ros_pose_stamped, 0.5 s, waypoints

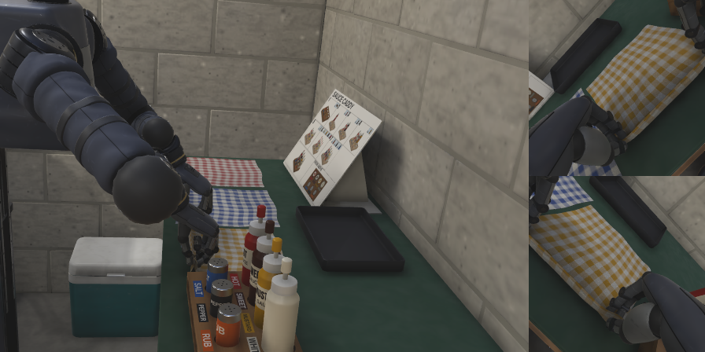R 350 -131 29, -6 -2 -100, 97 22 -6, 1, tips 15 39 125, 24 55 126, 6 55 125, -10 41 61, -22 40 55. L 347 74 29, -6 1 -100, -98 20 6, 0, tips 15 -41 125, 21 -56 126, 4 -55 125, -13 -55 122, -29 -55 109. Base. Camera 300 -1231 605, 15 93 -33, 99 -13 9
right_pose: {position: {x: 0.3496, y: -0.1310, z: 0.0294}, orientation: {x: -0.626, y: -0.779, z: 0.026, w: 0.018}}
right_gripper: {position: 0.0009}
right_thumb: {thumb_x: 0.0148, thumb_y: 0.0390, thumb_z: 0.1246}
right_index: {index_x: 0.0240, index_y: 0.0547, index_z: 0.1261}
right_middle: {middle_x: 0.0060, middle_y: 0.0552, middle_z: 0.1249}
right_ring: {ring_x: -0.0099, ring_y: 0.0407, ring_z: 0.0610}
right_little: {little_x: -0.0218, little_y: 0.0400, little_z: 0.0549}
left_pose: {position: {x: 0.3473, y: 0.0740, z: 0.0291}, orientation: {x: 0.632, y: -0.775, z: -0.024, w: 0.021}}
left_gripper: {position: 0.0003}
left_thumb: {thumb_x: 0.0150, thumb_y: -0.0405, thumb_z: 0.1247}
left_index: {index_x: 0.0209, index_y: -0.0562, index_z: 0.1261}
left_middle: {middle_x: 0.0038, middle_y: -0.0554, middle_z: 0.1253}
left_ring: {ring_x: -0.0131, ring_y: -0.0550, ring_z: 0.1223}
left_little: {little_x: -0.0286, little_y: -0.0554, little_z: 0.1093}
base: {forward: 0.0000, left: 0.0000, turn_left: 0.000}

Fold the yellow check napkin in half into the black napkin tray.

right_pose: {position: {x: 0.3519, y: -0.1315, z: 0.0429}, orientation: {x: -0.626, y: -0.779, z: 0.015, w: 0.014}}
right_gripper: {position: 0.0402}
right_thumb: {thumb_x: 0.0151, thumb_y: 0.0190, thumb_z: 0.1245}
right_index: {index_x: 0.0233, index_y: 0.0747, index_z: 0.1258}
right_middle: {middle_x: 0.0065, middle_y: 0.0743, middle_z: 0.1255}
right_ring: {ring_x: -0.0100, ring_y: 0.0407, ring_z: 0.0655}
right_little: {little_x: -0.0210, little_y: 0.0395, little_z: 0.0594}
left_pose: {position: {x: 0.3504, y: 0.0733, z: 0.0439}, orientation: {x: 0.632, y: -0.775, z: -0.015, w: 0.014}}
left_gripper: {position: 0.0396}
left_thumb: {thumb_x: 0.0152, thumb_y: -0.0194, thumb_z: 0.1242}
left_index: {index_x: 0.0211, index_y: -0.0743, index_z: 0.1255}
left_middle: {middle_x: 0.0037, middle_y: -0.0738, middle_z: 0.1250}
left_ring: {ring_x: -0.0122, ring_y: -0.0703, ring_z: 0.1212}
left_little: {little_x: -0.0283, little_y: -0.0737, little_z: 0.1094}
